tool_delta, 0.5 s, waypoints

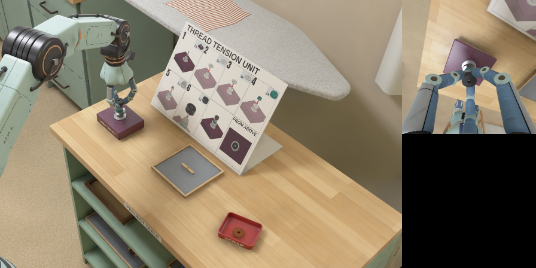R -202 1040 1258, 1 100 0, 60 0 -80, 21, tips 0 -18 146, 17 5 145, -15 12 146. Camera 1136, 3 68 73, 100 -5 0

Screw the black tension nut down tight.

R499500499500500499504t500498500i502500500m499501500
